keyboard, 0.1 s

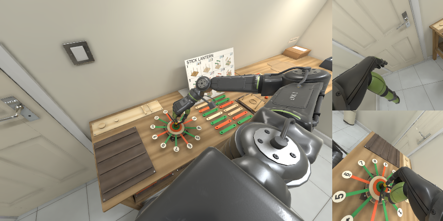R 74 521 403, -2 100 0, -95 -2 -32, 12, tips 15 28 125, 15 66 126, 6 44 74, -10 40 66, -22 39 59. L -570 263 -173, 0 100 0, 66 0 -75, 96, tips 15 12 123, 21 -106 124, 4 -106 125, -13 -107 122, -28 -104 102. Base. Head -41 48. Camera 607, 0 74 67, 100 0 0

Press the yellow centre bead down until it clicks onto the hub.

R> r2 x1 L> w1
